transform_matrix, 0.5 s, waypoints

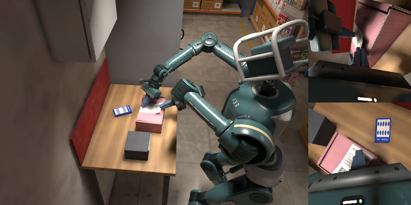R 569 -8 91, 26 47 -84, 86 -51 -1, 0. L 474 -37 93, 78 47 -40, -40 -12 -91, 0. Base. Camera 137 839 988, 29 -67 -68, -91 -41 1
right matrix: 0.432 0.863 0.262 0.569 0.726 -0.506 0.466 -0.008 0.535 -0.011 -0.845 0.091; gripper: 0.000
left matrix: 0.477 -0.400 0.783 0.474 -0.873 -0.116 0.473 -0.037 -0.099 -0.909 -0.405 0.093; gripper: 0.000
base: 0.000 0.000 0.000

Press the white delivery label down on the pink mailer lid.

right matrix: 0.433 0.863 0.259 0.569 0.728 -0.505 0.465 -0.008 0.532 -0.012 -0.847 0.089
left matrix: 0.477 -0.400 0.783 0.443 -0.873 -0.116 0.473 -0.024 -0.098 -0.909 -0.404 0.100; gripper: 0.030
